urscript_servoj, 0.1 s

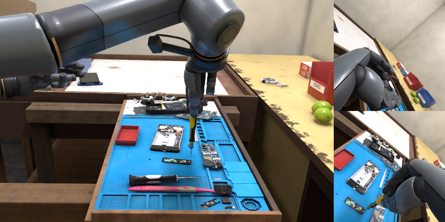R joints 68 34 -24 43 80 -80 -53, 751 -222 132, 4 7 -100, 46 88 8, 3, tips 17 35 123, 24 56 125, 6 54 124, -14 43 56. L joints 121 15 -127 114 -145 100 60, 549 23 159, 89 -45 -2, -45 -89 -5, 43, tips 17 -17 124, 26 -76 125, 6 -76 125, -13 -40 67. Torso joints 496. Camera 451 -746 353, 39 85 -36, 91 -40 3
servoj([1.1934, 0.5940, -0.4113, 0.7520, 1.4032, -1.3950, -0.9199]) # right
rq_move(246) # right
set_thumb([0.017, 0.035, 0.123]) # right
set_index([0.024, 0.056, 0.125]) # right
set_middle([0.006, 0.054, 0.124]) # right
set_ring([-0.014, 0.043, 0.056]) # right
servoj([2.1175, 0.2544, -2.2145, 1.9894, -2.5333, 1.7507, 1.0439]) # left
rq_move(141) # left
set_thumb([0.017, -0.017, 0.124]) # left
set_index([0.026, -0.076, 0.125]) # left
set_middle([0.006, -0.076, 0.125]) # left
set_ring([-0.013, -0.040, 0.067]) # left
set_torso([0.496])

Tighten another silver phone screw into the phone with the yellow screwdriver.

servoj([1.1934, 0.5935, -0.4137, 0.7539, 1.3994, -1.3930, -0.9147]) # right
rq_move(255) # right
set_thumb([0.018, 0.046, 0.119]) # right
set_index([0.024, 0.049, 0.122]) # right
set_middle([0.006, 0.049, 0.122]) # right
servoj([2.1173, 0.2547, -2.2153, 1.9895, -2.5343, 1.7499, 1.0444]) # left
set_ring([-0.013, -0.040, 0.066]) # left
